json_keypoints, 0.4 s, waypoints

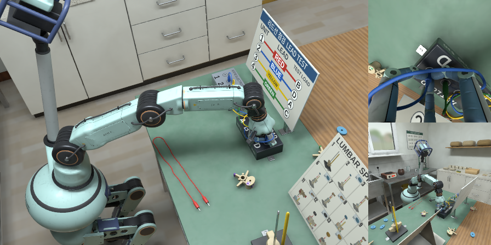R 683 -234 58, 22 -7 -97, -15 98 -10, 7, tips 0 -13 131, 11 6 131, -9 6 131. Base. Camera 178 -1123 1322, 15 65 -74, 94 -32 -10
{"arm": {"points": [656.2, -225.8, 175.1, 684.8, -247.5, 59.7, 680.8, -220.5, 56.9], "thumb": [0.0, -12.5, 130.9], "index": [10.7, 6.1, 131.2], "middle": [-8.6, 5.7, 131.3]}, "base": [0.0, 0.0, 0.000]}

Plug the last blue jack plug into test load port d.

{"arm": {"points": [658.9, -226.5, 165.6, 687.9, -256.0, 50.8, 681.5, -212.6, 46.5], "thumb": [0.0, -21.5, 132.9], "index": [18.3, 10.6, 133.1], "middle": [-18.3, 10.7, 133.1]}, "base": [0.1, 0.0, 0.000]}
